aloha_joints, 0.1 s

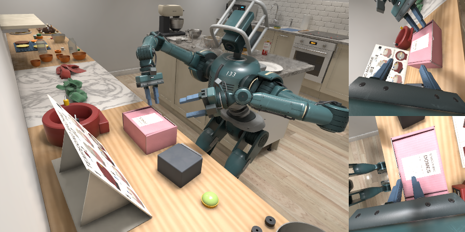R joints 119 23 -106 82 -52 74 -37, 495 -25 1025, 1 34 -94, 100 1 1, 25. L joints 124 77 -110 131 -96 27 -50, 463 168 1073, 68 -64 -35, -47 -1 -88, 70. Torso joints 297. Base. Camera 950 776 1476, -51 -71 -49, -83 56 4
[2.162, 1.351, -1.923, 2.283, -1.672, 0.479, -0.871, 0.64, 2.075, 0.406, -1.845, 1.435, -0.907, 1.286, -0.640, 0.23, 0.297, 0.000, 0.000, 0.000]

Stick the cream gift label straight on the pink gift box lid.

[2.162, 1.352, -1.923, 2.283, -1.672, 0.479, -0.871, 0.64, 2.105, 0.541, -1.836, 1.512, -0.905, 1.348, -0.673, 0.59, 0.297, 0.000, 0.000, 0.000]
